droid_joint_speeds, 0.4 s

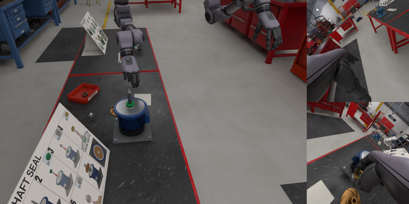R joints -15 0 107 0 -55 0, 391 -269 967, -1 0 -100, 100 0 -1, 19, tips 15 29 124, 22 64 125, 5 63 125, -12 41 57, -28 39 52. L joints 14 12 109 11 -86 4, 532 326 1150, 0 0 -100, -100 0 0, 96, tips 15 12 123, 26 -105 124, 5 -106 125, -16 -106 122, -40 -102 103. Torso joints 699. Base. Camera 1353 -480 1520, -79 25 -56, 31 95 -1

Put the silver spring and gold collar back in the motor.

[0.46, 0.12, 0.05, -0.06, -0.51, 0.26, 0.95, 0.000, 0.000, 0.000, 0.000, 0.000, 0.000, 0.000, 0.000, 0.000, -0.001, 0.004, -0.004, 0.000, 0.000, 0.000, 0.00, 0.00, 0.00, 0.00, 0.00, 0.00, 0.00, 0.000, 0.000, 0.000, 0.000, 0.000, 0.000, 0.000, 0.000, 0.000, 0.000, 0.000, 0.000, 0.000, 0.000, 0.000, 0.000, 0.000, 0.000, 0.000]
